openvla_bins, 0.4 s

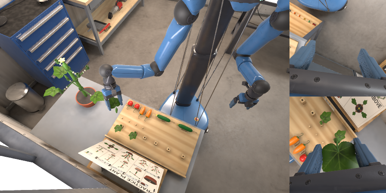R -178 54 967, 12 85 52, -82 38 -44, 68. L 604 61 1025, 2 49 87, 99 9 -7, 94. Base. Camera 1158, -2 -49 -87

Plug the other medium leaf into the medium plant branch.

91 78 130 123 160 176 156 128 128 128 128 128 128 255 128 128 128
